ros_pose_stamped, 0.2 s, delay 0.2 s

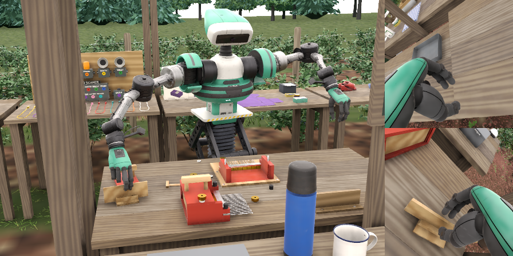R 535 -651 906, 0 0 -100, 100 -2 0, 23, tips 15 28 124, 24 65 126, 7 66 125, -10 40 66, -21 39 60. L 432 378 1008, 0 2 -100, -100 -8 0, 32, tips 15 -23 124, 24 -70 126, 6 -70 125, -10 -40 66, -21 -39 59. Base. Camera 1879 -911 1505, -90 35 -28, 37 93 -3
right_pose: {position: {x: 0.5350, y: -0.6505, z: 0.9058}, orientation: {x: -0.714, y: -0.700, z: -0.001, w: 0.002}}
right_gripper: {position: 0.0227}
right_thumb: {thumb_x: 0.0152, thumb_y: 0.0276, thumb_z: 0.1243}
right_index: {index_x: 0.0240, index_y: 0.0647, index_z: 0.1256}
right_middle: {middle_x: 0.0066, middle_y: 0.0658, middle_z: 0.1252}
right_ring: {ring_x: -0.0098, ring_y: 0.0404, ring_z: 0.0659}
right_little: {little_x: -0.0210, little_y: 0.0387, little_z: 0.0599}
left_pose: {position: {x: 0.4315, y: 0.3775, z: 1.0083}, orientation: {x: -0.735, y: 0.678, z: 0.005, w: 0.005}}
left_gripper: {position: 0.0319}
left_thumb: {thumb_x: 0.0150, thumb_y: -0.0231, thumb_z: 0.1244}
left_index: {index_x: 0.0241, index_y: -0.0702, index_z: 0.1258}
left_middle: {middle_x: 0.0061, middle_y: -0.0699, middle_z: 0.1250}
left_ring: {ring_x: -0.0100, ring_y: -0.0402, ring_z: 0.0656}
left_little: {little_x: -0.0211, little_y: -0.0389, little_z: 0.0593}
base: {forward: 0.0000, left: 0.0000, turn_left: 0.000}

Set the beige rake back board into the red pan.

right_pose: {position: {x: 0.5352, y: -0.6506, z: 0.8994}, orientation: {x: -0.714, y: -0.700, z: -0.001, w: 0.002}}
right_gripper: {position: 0.0098}
right_thumb: {thumb_x: 0.0152, thumb_y: 0.0338, thumb_z: 0.1244}
right_index: {index_x: 0.0241, index_y: 0.0565, index_z: 0.1252}
right_middle: {middle_x: 0.0066, middle_y: 0.0577, middle_z: 0.1253}
right_ring: {ring_x: -0.0098, ring_y: 0.0404, ring_z: 0.0651}
right_little: {little_x: -0.0208, little_y: 0.0386, little_z: 0.0600}
left_pose: {position: {x: 0.4317, y: 0.3778, z: 1.0082}, orientation: {x: -0.735, y: 0.678, z: 0.006, w: 0.005}}
left_gripper: {position: 0.0318}
left_thumb: {thumb_x: 0.0153, thumb_y: -0.0226, thumb_z: 0.1243}
left_index: {index_x: 0.0241, index_y: -0.0711, index_z: 0.1250}
left_middle: {middle_x: 0.0061, middle_y: -0.0706, middle_z: 0.1250}
left_ring: {ring_x: -0.0100, ring_y: -0.0404, ring_z: 0.0654}
left_little: {little_x: -0.0207, little_y: -0.0389, little_z: 0.0592}
base: {forward: 0.0000, left: -0.0001, turn_left: 0.000}
